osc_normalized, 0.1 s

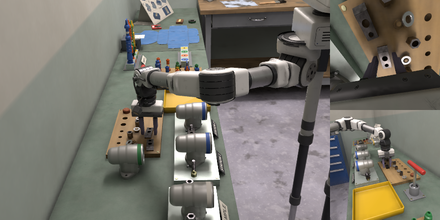R 740 -49 31, 1 -1 -100, 100 -9 1, 38. Base. Camera 600 1145 746, 6 -88 -46, -100 -4 -5

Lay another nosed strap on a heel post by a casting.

[0.000, 0.000, 0.000, 0.000, 0.000, 0.000, 1.00, 0.000, 0.000, 0.000]
